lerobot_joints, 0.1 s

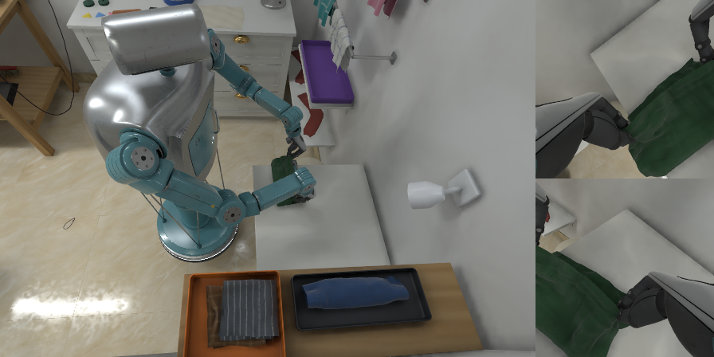R joints 50 -2 -50 59 30 -76 29, 502 17 48, -43 2 -90, 87 27 -41, 0, tips 15 42 125, 22 51 126, 4 48 125. L joints 24 32 -33 102 29 -84 55, 435 207 48, -35 -25 -90, -88 -26 41, 0, tips 14 -40 125, 20 -50 126, 4 -47 125. Torso joints 299. Base. Camera 427 -540 1079, -5 51 -86, 97 23 8
{"right_j1.pos": 49.8, "right_j2.pos": -2.3, "right_j3.pos": -49.7, "right_j4.pos": 59.0, "right_j5.pos": 30.0, "right_j6.pos": -76.0, "right_j7.pos": 29.3, "right_grip.pos": 0, "right_thumb_x.pos": 15.2, "right_thumb_y.pos": 41.8, "right_thumb_z.pos": 124.6, "right_index_x.pos": 22.3, "right_index_y.pos": 50.6, "right_index_z.pos": 125.8, "right_middle_x.pos": 4.3, "right_middle_y.pos": 48.1, "right_middle_z.pos": 124.7, "left_j1.pos": 24.1, "left_j2.pos": 31.6, "left_j3.pos": -32.6, "left_j4.pos": 101.9, "left_j5.pos": 29.5, "left_j6.pos": -84.5, "left_j7.pos": 54.5, "left_grip.pos": 0, "left_thumb_x.pos": 14.2, "left_thumb_y.pos": -40.1, "left_thumb_z.pos": 125.0, "left_index_x.pos": 20.3, "left_index_y.pos": -50.5, "left_index_z.pos": 125.6, "left_middle_x.pos": 4.1, "left_middle_y.pos": -46.9, "left_middle_z.pos": 125.2, "t1.pos": 298.9, "forward.pos": 0.0, "left.pos": 0.0, "turn_left.pos": 0.0}

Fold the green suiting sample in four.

{"right_j1.pos": 54.7, "right_j2.pos": -5.7, "right_j3.pos": -52.2, "right_j4.pos": 46.5, "right_j5.pos": 34.8, "right_j6.pos": -71.7, "right_j7.pos": 26.7, "right_grip.pos": 0, "right_thumb_x.pos": 16.7, "right_thumb_y.pos": 59.5, "right_thumb_z.pos": 117.4, "right_index_x.pos": 19.7, "right_index_y.pos": 37.1, "right_index_z.pos": 120.7, "right_middle_x.pos": 4.7, "right_middle_y.pos": 43.2, "right_middle_z.pos": 122.0, "left_j1.pos": 26.3, "left_j2.pos": 30.3, "left_j3.pos": -32.7, "left_j4.pos": 96.4, "left_j5.pos": 31.5, "left_j6.pos": -83.8, "left_j7.pos": 52.1, "left_grip.pos": 0, "left_thumb_x.pos": 17.0, "left_thumb_y.pos": -60.5, "left_thumb_z.pos": 117.0, "left_index_x.pos": 19.4, "left_index_y.pos": -36.5, "left_index_z.pos": 119.7, "left_middle_x.pos": 4.7, "left_middle_y.pos": -41.7, "left_middle_z.pos": 122.5, "t1.pos": 299.2, "forward.pos": 0.0, "left.pos": 0.1, "turn_left.pos": 0.0}
